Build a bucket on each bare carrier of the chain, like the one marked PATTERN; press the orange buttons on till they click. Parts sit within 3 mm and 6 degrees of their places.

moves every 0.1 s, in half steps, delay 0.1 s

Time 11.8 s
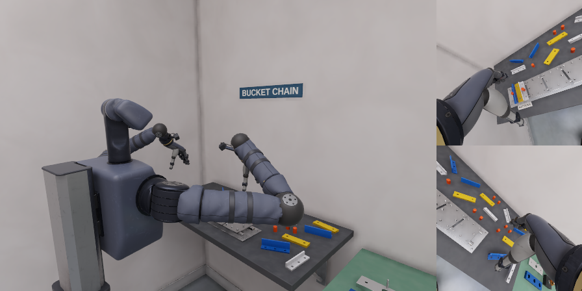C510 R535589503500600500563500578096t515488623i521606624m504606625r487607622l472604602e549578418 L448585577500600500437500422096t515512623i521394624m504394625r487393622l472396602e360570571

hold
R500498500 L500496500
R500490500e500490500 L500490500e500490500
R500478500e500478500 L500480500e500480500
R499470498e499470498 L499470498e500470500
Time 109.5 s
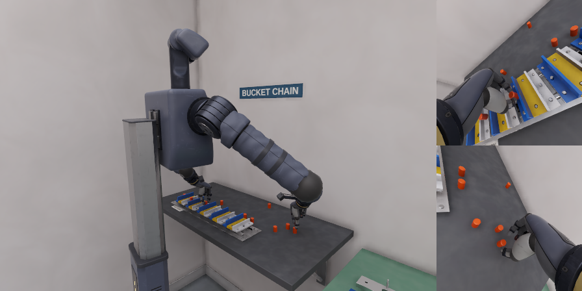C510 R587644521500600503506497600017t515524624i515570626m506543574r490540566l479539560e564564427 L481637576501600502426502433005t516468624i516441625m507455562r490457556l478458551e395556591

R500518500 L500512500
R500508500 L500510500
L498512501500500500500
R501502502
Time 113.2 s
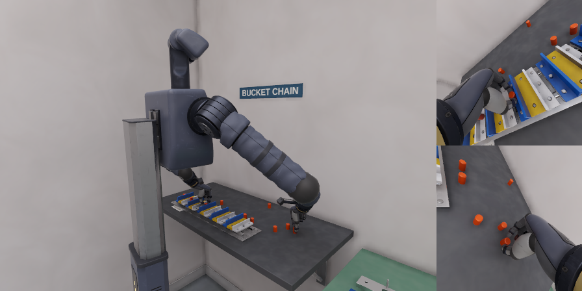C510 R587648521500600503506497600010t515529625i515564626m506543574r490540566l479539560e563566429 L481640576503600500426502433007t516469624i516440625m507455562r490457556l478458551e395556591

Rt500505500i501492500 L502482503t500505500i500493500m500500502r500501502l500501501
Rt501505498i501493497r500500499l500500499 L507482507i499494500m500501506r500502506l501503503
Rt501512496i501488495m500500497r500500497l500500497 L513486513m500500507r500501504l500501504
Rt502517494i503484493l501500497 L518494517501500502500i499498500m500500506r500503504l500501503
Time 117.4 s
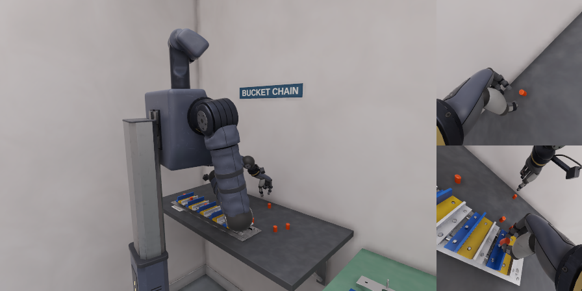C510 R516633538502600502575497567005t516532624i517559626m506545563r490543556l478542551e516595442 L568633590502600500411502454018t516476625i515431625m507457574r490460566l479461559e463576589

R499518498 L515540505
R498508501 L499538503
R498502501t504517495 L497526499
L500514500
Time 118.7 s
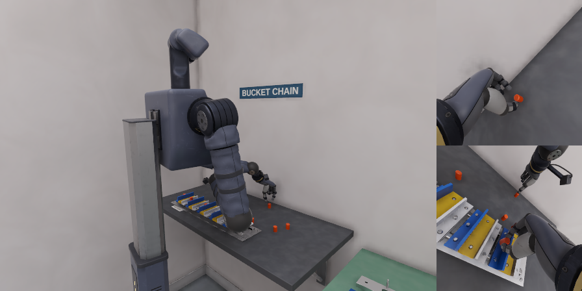C510 R516637538502600502574497567005t518532624i517559626m506545563r490543556l478542551e516595441 L572642591502600501411502455018t516476625i515431625m507457574r490460566l479461559e470577584

hold
R501500497 L498506501
R502502496 L498512501
R502504496499502503500 L499522498
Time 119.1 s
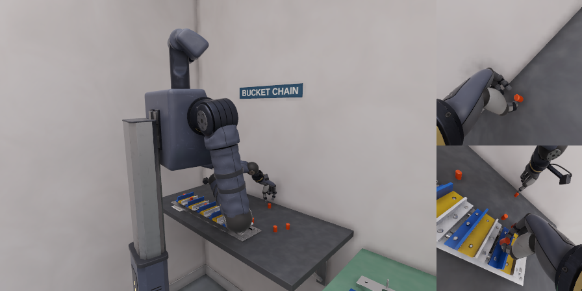C510 R516637537502600502574497567005t517532624i517559626m506545563r490543556l478542551e516595441 L571642591502600501411502455018t516476625i515431625m507457574r490460566l479461559e470577584

R501504494 L501530497
R501506497500500500500 L500526500
R502510499 L500514500
R500512500 L500506500
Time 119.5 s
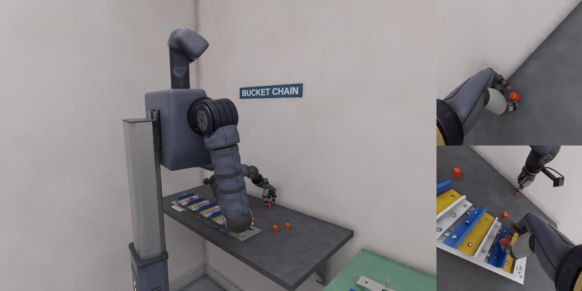C510 R516638536501600501575498566005t517532624i517559626m506545563r490543556l478542551e516595440 L571647591502600501411502455018t516476625i515431625m507457574r490460566l479461559e471578582

R499510498
R499508498
Re507500500
hold
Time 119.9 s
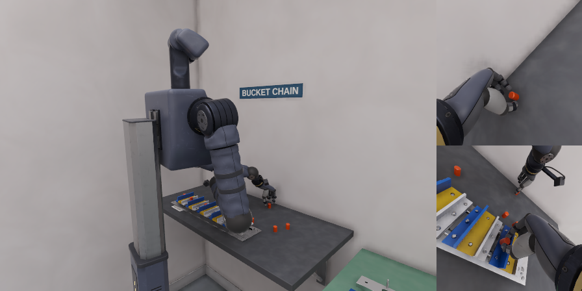C510 R516640537501600501575498566005t517532624i517559626m506545563r490543556l478542551e515595440 L571648591502600501411502455018t516476625i515431625m507457574r490460566l479461559e471578582

hold
hold
Rt500508498i501491497 L500500500t499493499i500505500
R499498498t500499500i500499500
R499494498t500498500i500501500 L502500499i500505500
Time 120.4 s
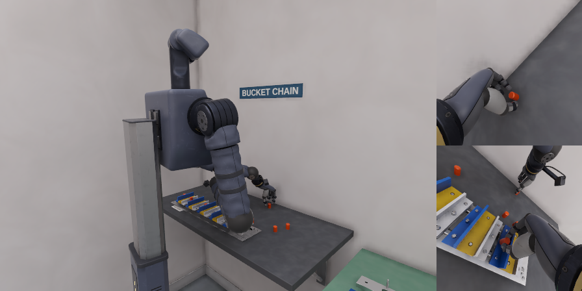C510 R516640537501600502575498566005t517532624i517559626m506545563r490543556l478542551e516595440 L571648591502600501411502455017t516476625i515431625m507457574r490460566l479461559e471578582

R500490500t500497500i500502500 Lt500496500i500505500
R500486500t500497500i500503500 Lt500497500i500505500
R504484502t500493500i500510499m500500502r500499502l500499501 Lt500497500i500506500
R510484508t499495500i499508499m500499505r500497503l500500503 Lt501500500i500502500
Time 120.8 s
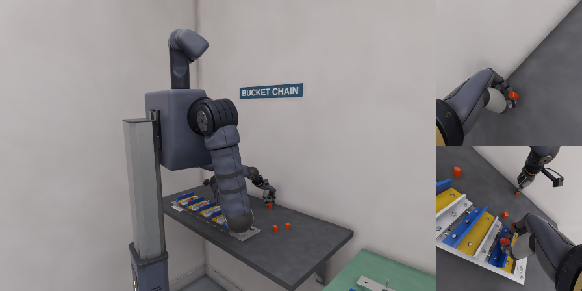C510 R516638536501600501575498566010t517529624i516562626m506545563r490543556l478542551e516595440 L572648591502600501411502455007t515469624i515438626m507457574r490460566l479461559e471578582

R515486512t499497500m500499504r500498506l500499504 Lt501494499i501507498m499500499
R519492514t499500500m500499507r500499504 Lt501488496i502512495m500500497r500500497l500500498
R519498514i499500500m500500506r500500503l501498505 Lt501483494i502515494l501500497
R513502509m500500506r500500502l501498503 Lm500500497r500500497
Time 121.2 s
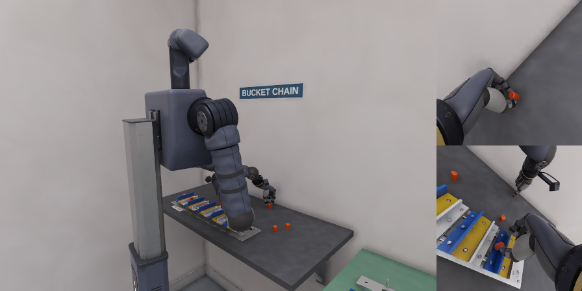C510 R519635539501600501575498566018t516524624i516570625m506543568r490541561l478541555e518595442 L572648591502600501411503455005t515469624i516440625m506457573r490460565l479461559e471578582

R507506503t499500500m500500502l501499503 Lt501486496i502512496m500500497r500500497l501499497
R503512501m500500502r500500502 Lt500492498i501508498m500500497r500500497
R501516497r500500502l500500502 Lt500493498i501507498m500500497l500500498
R500524493l500500501 Lm500500497r500500497l500500498
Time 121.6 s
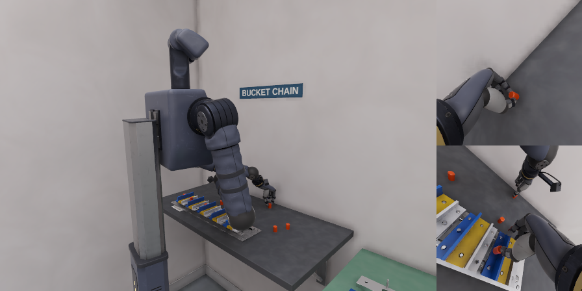C510 R521636540501600502575498567018t515524624i515570625m506543573r490541563l479539558e518595443 L572648591502600501411503455004t515468624i516440625m507456569r490460561l479461555e471578582

R501530490r500500502 Lm500500497r500499498
R502530492 Lm500500497
Lm500499498r500499499l500499499
R503516498t500499501
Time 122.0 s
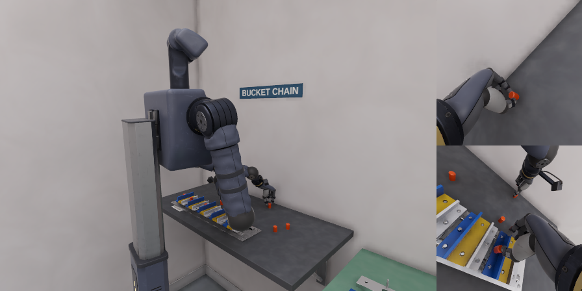C510 R521637540500600502575498567016t515526623i515570625m506543574r490540565l479539559e518595443 L571648591502600501411503455005t515468624i516440625m507456566r490460559l479460553e471578581

R504506502t500498501
R502500503t500498501e505498504 Li501507498r499499499l500499499
R501498502t500499501
R500498500
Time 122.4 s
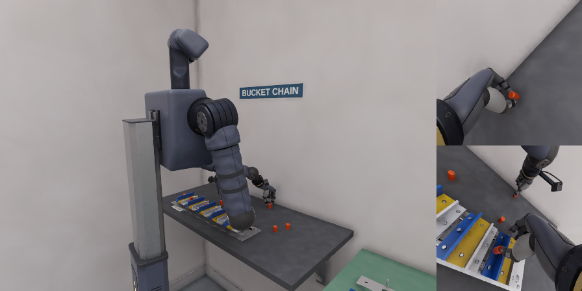C510 R521637540501600501575499566018t515524624i515570625m506543574r490540566l479539559e519595443 L572649591502600501411502455005t515468624i516440625m507455565r490459558l479459552e471578582

hold
Rt500501500
hold
R500498500 L500498500
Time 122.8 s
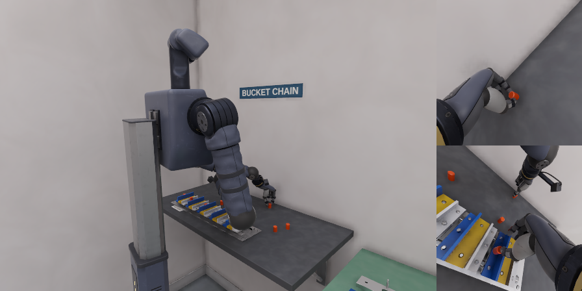C510 R521636540501600501575498566018t515523625i515570625m506543574r490540566l479539559e519594443 L572648591502600501411503455005t515468624i516440625m507455565r490458557l478459552e471578582

R500492500 L497490499
R503486498502498499500 L493476500
R515482493502490499500 L475450497500498500500e467492530
R531484490499478498500 L452430495500496500500
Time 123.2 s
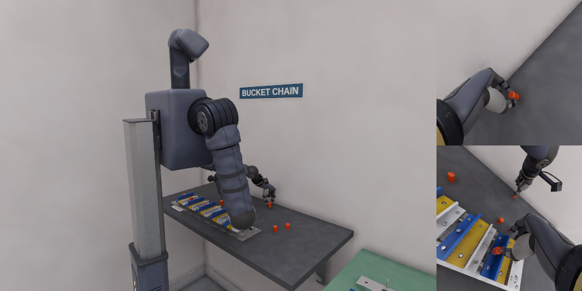C510 R521635540502600502574498567018t515524625i515570625m506543574r490540566l479539559e519594443 L571646591502600501411503455005t515468624i516440625m507455565r490458557l478459552e470578583

R561492480497458499500 L419434492500494500500t501492498i501508498r500499500
R587498469500440500500 L394448489500492500500t501490497i501510497m500500499r500499499
R604498462501428502500 L381472488498490501500t501489497i502511496
R610498461501424502500e640402441 L380490486498490501500t501486496i502513495m500500498r500499499
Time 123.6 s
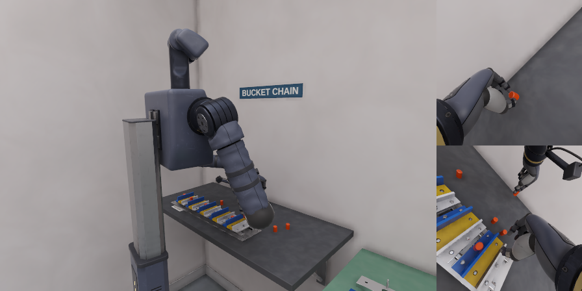C510 R534633536502600501551498586018t515524625i515570625m506543574r490540566l479539559e536588434 L555632590503600502413503451005t515468624i515440626m507455565r490458557l478459552e452577591

R604498462500432500500 L385500488499492503500t502485496i503515495l500499499
R591498468500440500500 L392502491501492502500t502484495e407474514
R577502475501448502500 L390502492500492500500
R561512480501462502500 L380502491498490501500i502516494
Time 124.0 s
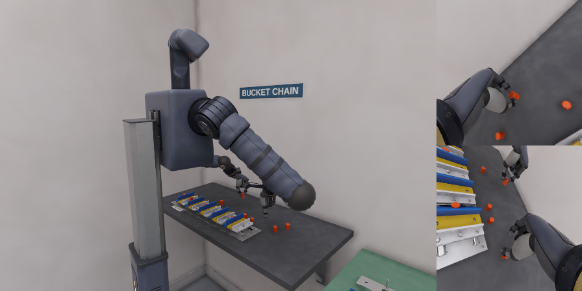C510 R556633528501600502501498600017t515524625i515570625m506543574r490540566l479539559e561568425 L530630587502600502417503445005t515467624i516440626m507455563r490457556l478458551e430574594

R541524486500474500500 L372502489498490501500
R521536492500486500500 L368502487500490500500
R506538498 L370502486500490500500e413422513
R499528498 L378500487501490502500
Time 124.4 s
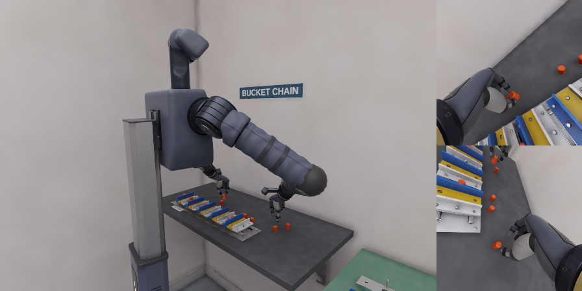C510 R565636525501600503480498598017t515524625i515570625m506543574r490540566l479539559e568560427 L506631585503600501420503440004t515467624i516440625m507455563r490457556l478458551e407562595

R500514500 L395502491499492503500
L425506493498494501500
R500502500 L455514496t501486496i502515495
L479524497t501490497i501510497r500500499
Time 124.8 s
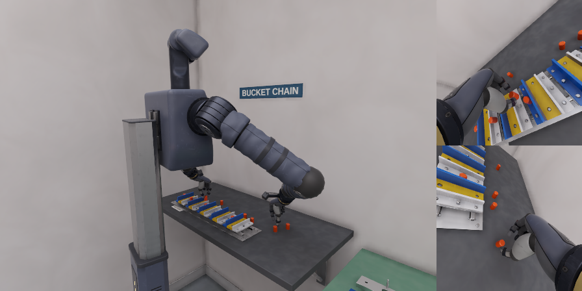C510 R565641525500600503480497598017t515524625i515570625m506543574r490540566l479539559e567562428 L479631582502600501425503434004t515467624i516440625m507455563r490457556l478458551e395546598

L493526500t501494498i501507498
L498520501m500500501r500500501
L500512500l501501501
hold
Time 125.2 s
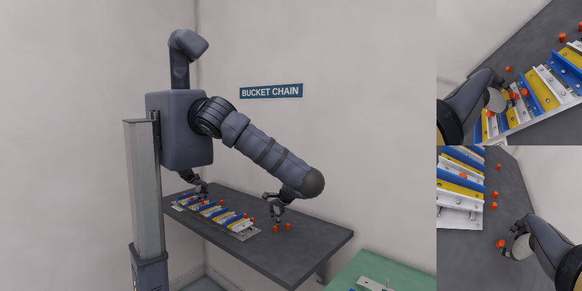C510 R565641525500600503480498598017t515524625i515570625m506543574r490540566l479539559e567562428 L476636582502600501425502434005t516468624i516440626m507455563r490457556l478458551e394547596

hold
hold
R500504500 L499502503500498500500
R500512500
R498524501 L497502502
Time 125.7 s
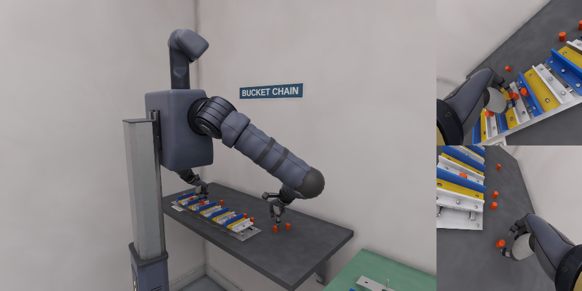C510 R565642525500600503480498598017t515524625i515570625m506543574r490540566l479539559e567562428 L476637582502600501425502433005t516468624i516440626m507456563r490457557l479459552e394548596

R500530500501500502500 L497504502503500501500
R500526500 L498508501
R500516500 L499510498
L500510500
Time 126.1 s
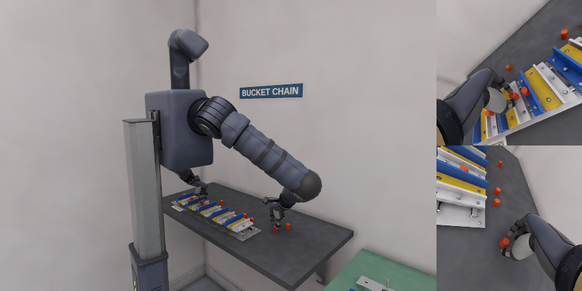C510 R565647525499600503480497598017t515524625i515570625m506543574r490540566l479539559e565565430 L476638582502600502426503433005t516468624i516440626m507456563r490457557l479459552e394549595

L500510500
R500500500 L500506500
L500502500
hold
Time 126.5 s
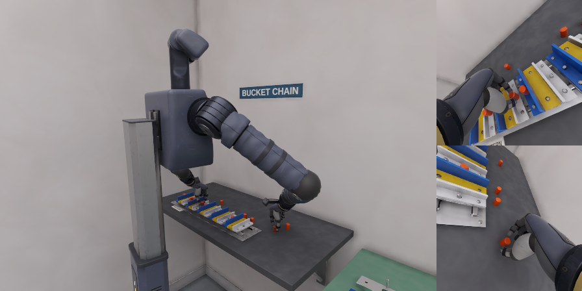C510 R565648525500600503480497598017t515524625i515570625m506543574r490540566l479539559e565565430 L476640582502600503426503433005t516468624i516440626m507456563r490457557l479459552e394550594

hold
R500502500498500501500t500507499i500496500 Lt500496499i501504499
L500498500t500499500i500500501
Ri500496500 L500494500t500502500i500498500
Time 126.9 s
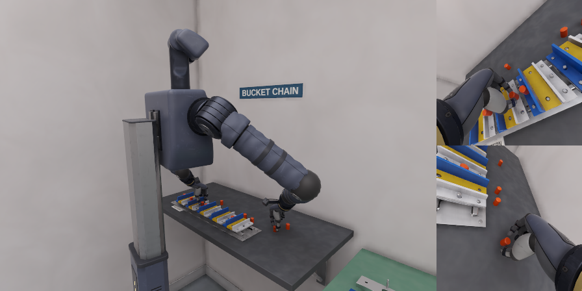C510 R565648525499600503480497598017t515524625i515570625m506543574r490540566l479539559e565565431 L476640582502600503426503433005t516468624i516440626m507456563r490457557l479459552e394550594

R499500498499498498500t500504500i500496500 L500490500t500503500i499498500
Ri500496500 L500486500t500504500i499497499
R500500500500500500500t500503500i500495500 L504486502t500506500i499492499m500500502r500500502l500501502
Rt500504500i501495500 L507486507t500504500m500502504r500502504l501502503
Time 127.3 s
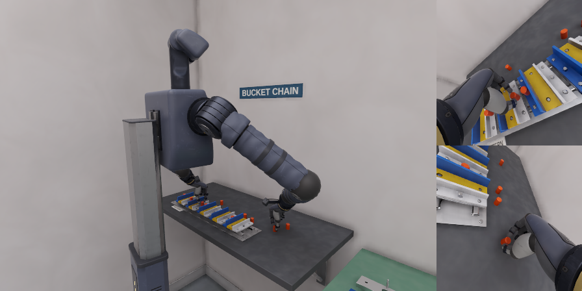C510 R565648525500600502479498598007t515532624i515564625m506543574r490540566l479539559e565565431 L476638582502600503426503433010t515471624i515437626m507455564r490457557l479459552e394549595

Rt499500500i500499500 L513488513497500499500i500495500m500501507r500500504l500502505
Rt500506498i501494498m500500499r500500499l500500499 L518492517t500501500m499500505r500502505
Rt501512496i501489496m500500497r500500497l500500497 L518498517m500500503r500501505l500500503
Rt502516495i502485495l501500497 L512502511i500501500m500500502
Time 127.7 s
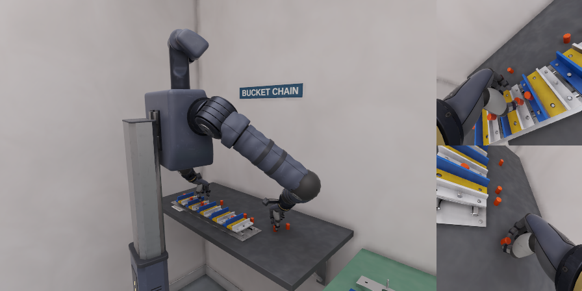C510 R565648525500600502479498598006t515532625i515563626m506543574r490540566l479539559e565565431 L478636584502600501426502433016t515475624i515430625m507457569r490458561l479461556e395547597

Rm500500497r500500497 L506506506m500500502l501500502
Rm500500497r499500497l501501498 L499512503m500500502r500500501
Rm500500497l500500498 L496516500m500500502
Rt502515495m500500497r500500497l500500498 L493522500m500500502l500500501
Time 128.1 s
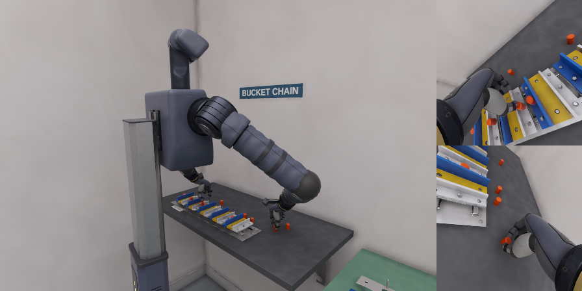C510 R565648525500600502479498598004t515534624i515561625m506544571r490540562l479539556e565565431 L480636587502600501426502433017t515475624i515430625m507457572r490460566l479461559e396549597

Rm500500497r500501497l500500498 L492528503
L492528503t499504502
Rm500500497r500501497l500501498 L493526504t499506503
L498516504t499508503
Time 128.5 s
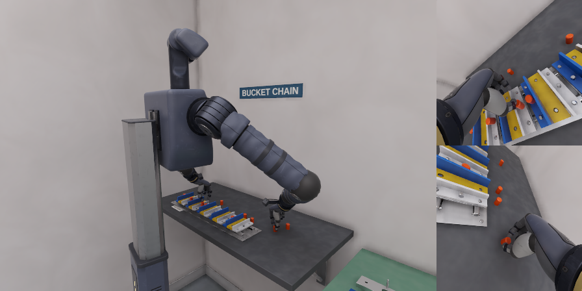C510 R565648524500600502479498598004t515534624i515561625m507544567r490541559l479540554e565565431 L480637586502600501425502433012t516471622i515430625m507457573r490460566l479461559e396549597

Rm500500497r500501498l500501498 L502506503t499510503
L502500503t499510503
L498498501t499509502
Rm500501499r499501499l500501499
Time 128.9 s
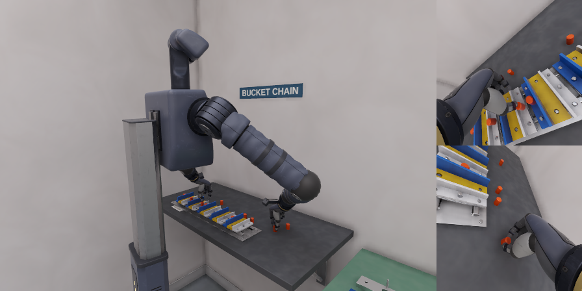C510 R565649525499600502479498598004t515534624i515561625m507544564r490542556l478541551e565565431 L480636587502600501426502433017t515476625i515430625m507457573r490460566l479461559e396548597

hold
Lt500501500
hold
Lt501498499
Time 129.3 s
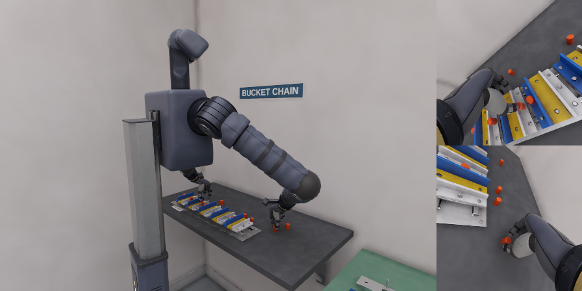C510 R565648525500600502479498598004t515534624i515561625m507545563r490543556l478542551e565565431 L480636586502600501426502433022t514481626i515430625m507457573r490460566l479461559e396548597

Lt501497499
Lt501497499
Lt501497499
L500502500t500496499
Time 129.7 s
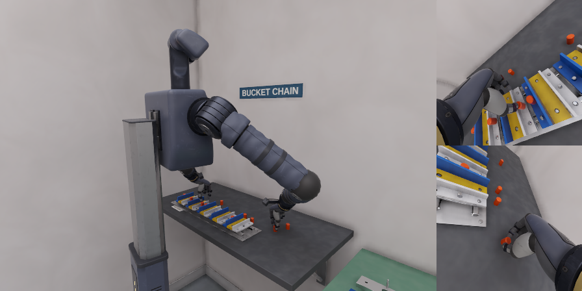C510 R565648525500600502479498598004t515534624i515561625m507545563r489543556l478542551e565565431 L480636586502600501426502433020t515479625i515430625m507457573r490460566l479461559e396548597

L498510501t500497499
L496518500t500498499e502506496
L492528503t500498500e503512493
L493534504e500518488
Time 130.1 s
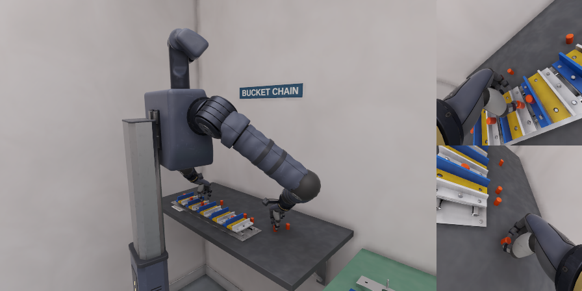C510 R565648525500600502479498598004t515534624i515561625m507545563r489543556l478542551e565565431 L480637586502600501426502433017t515476623i515430625m507457573r490460566l479461559e396548597

L494534506
Lt501500502
hold
Lt501502503
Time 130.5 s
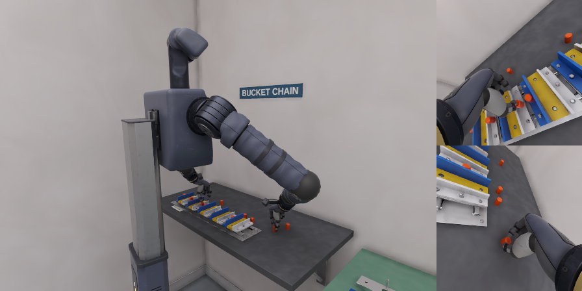C510 R565648524500600502479498598004t515534624i515561625m507545563r489543556l478542551e565565431 L479637586502600500425501434015t514474623i515430625m507457573r490460566l479461559e396548597

R502498506 L495530508t502502503
R502488506 L498516504
R495474508500504500500 L498504501502498499500t502503502
R473448513498516501500 L500496500t501504501
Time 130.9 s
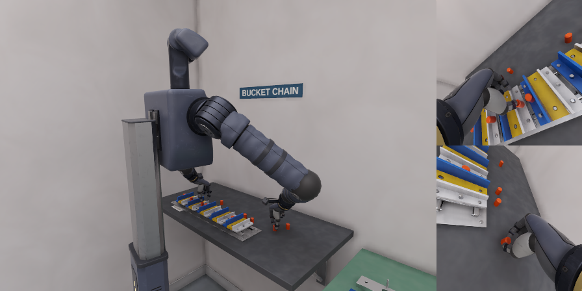C510 R565647525500600502480498598004t515534624i515561625m507545563r489543556l478542551e565564431 L479637586501600500425501433014t515473625i515430625m507457573r490460566l479461559e396548598

R450426518498528501500 L502490499501498497500t501505501
R427436523500538500500 L506486501501494497500t500503500
R415458526500546500500 L509484506502488499500t499500499
R404474532499554498500 L520486516502476499500
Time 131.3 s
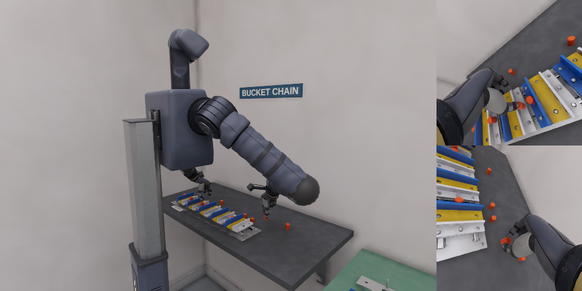C510 R552634529500600502502498600004t515534624i515561625m507545563r489543556l478542551e562567426 L480635586502600500428501431019t516477626i515430625m507457573r490460566l479461559e396547598

R389488542499566498500 L538494533502454499500
R376498548502572499500 L552500548501434502500e541596460
R375500546502572499500 L560500554501422502500e569614451
R389502538499562498500 L565500554503418501500e592614446
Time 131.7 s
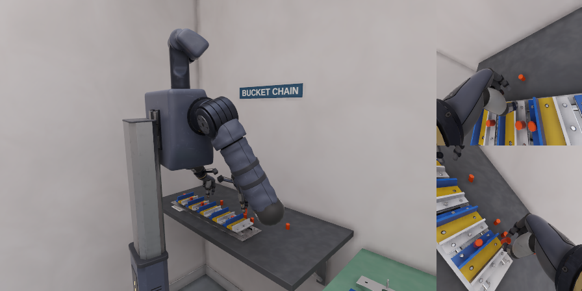C510 R528631538501600502550498587004t515534624i515561625m507545563r489543556l478542551e540586435 L489633594501600501460502408017t515476625i515430625m507457573r490460566l479461559e401560592

R416506528499546498500 L562500548501422502500e604596451
R445514518499530498500 L552504540501434502500e598568461
R475524509500514500500 L538516526501454502500
R492528503 L522526517502474499500
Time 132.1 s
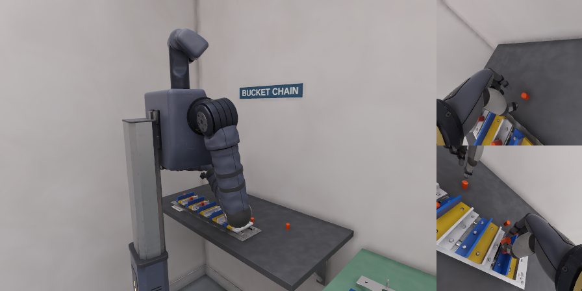C510 R512633543502600501574498567004t515534624i515561625m507545563r489543556l478542551e516595448 L501634604500600502513502401017t515476625i515430625m507457574r490460566l479461560e421581582

R497522499 L507534507502490499500
R497512499 L501534502
L498524501
R500502500 L500512500
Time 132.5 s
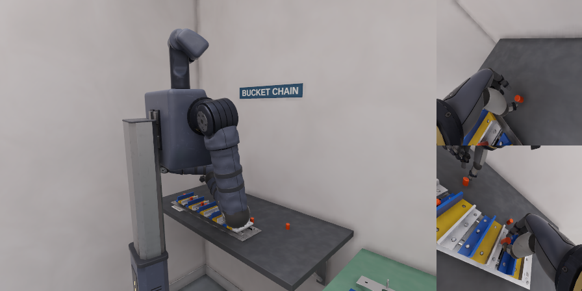C510 R511636543502600502575498567004t515534624i515561625m507545563r489543556l478542551e515595448 L503641606500600502521502402017t515476625i515431625m507457574r490460566l479461560e428584579

hold
hold
hold
R499500498
hold
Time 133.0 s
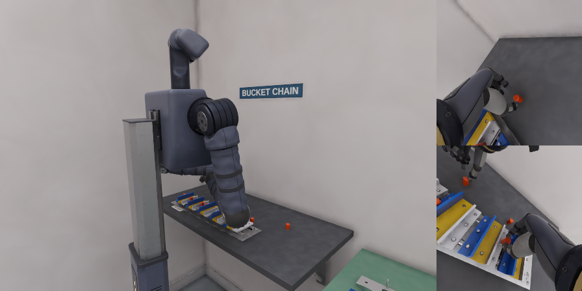C510 R511637543502600502574498567004t515534624i515561625m507545563r489543556l478542551e515595448 L503642606500600502521502402017t515476625i515431625m507457574r490460566l479461560e428585578

hold
R497500499 L500504500
R496502498t503515495 L502510499
R494502499 L501520497
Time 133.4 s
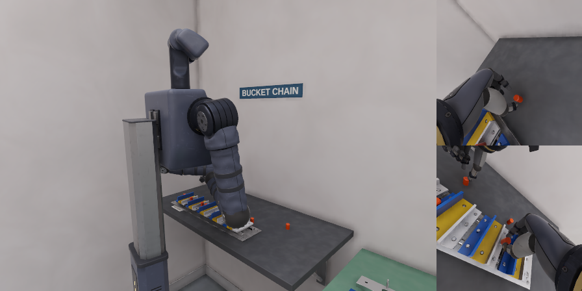C510 R511637543502600502574498567004t515534624i515561625m507545563r489543556l478542551e515595448 L503642606500600502520502402017t515476625i515431625m507457574r490460566l479461560e428585578

R493504497 L501528497
R496508498 L499526498
R499512498 L500516500
R502512499 L500508500
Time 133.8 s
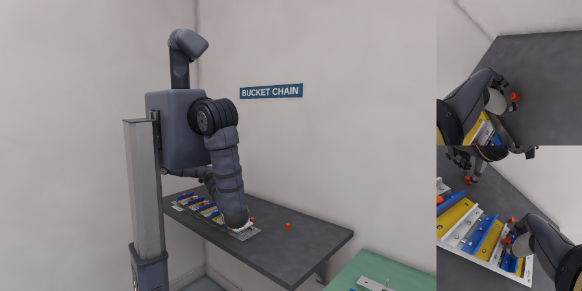C510 R510637543502600502574498567004t516534624i515561625m507545563r489543556l478542551e514595447 L503647605500600502520502402017t515476625i515431625m507457574r490460566l479461560e428586577

R500510500
R500508500
R500504500
hold
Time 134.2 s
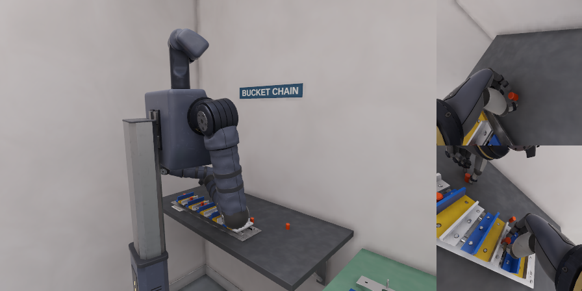C510 R510640543502600502574498567004t516534624i515561625m507545563r489543556l478542551e514595447 L503648606500600502520502402017t515476625i515431625m507457574r490460566l479461560e428586576

hold
Rt501512496i502488496 Lt500497500i500503500
R498498501t500505499i501495499 L500502500t500494500i500505500
R498494501t500499500i500501500e506498506 L500502500499500503500i500505500
